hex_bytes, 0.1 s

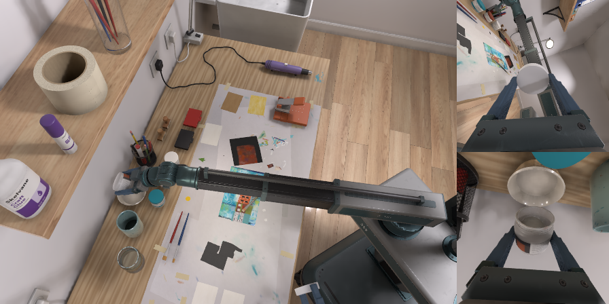R -381 1144 495, -81 58 11, -14 0 -99, 66. L 229 1004 111, -26 0 97, 25 -97 7, 66. Camera 1252, 1 88 48, 100 -1 0

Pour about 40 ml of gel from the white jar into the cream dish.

7FA80A8018027F58914C48008008008008008004E3
